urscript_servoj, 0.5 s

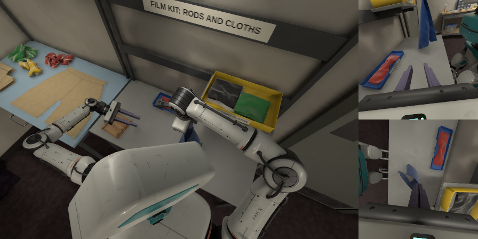R joints 136 7 -95 89 121 -92 -9, 389 28 350, 25 -3 -97, 97 0 25, 2. L joints 100 96 -118 94 -23 71 -101, 381 354 140, 23 -88 -42, -97 -25 0, 39. Torso joints 327. Base. Camera 79 -79 973, 44 22 -87, 44 -90 -1
servoj([2.3793, 0.1201, -1.6543, 1.5561, 2.1187, -1.5980, -0.1613]) # right
rq_move(251) # right
servoj([1.7537, 1.6793, -2.0591, 1.6362, -0.4078, 1.2471, -1.7678]) # left
rq_move(178) # left
set_torso([0.327])
set_base([0.000, 0.000, 0.0000])

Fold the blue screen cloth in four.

servoj([2.3954, -0.0633, -1.6508, 1.3154, 2.1348, -1.6633, -0.2069]) # right
rq_move(255) # right
servoj([1.7543, 1.6791, -2.0580, 1.6373, -0.4086, 1.2468, -1.7675]) # left
set_base([0.000, 0.000, -0.0002])
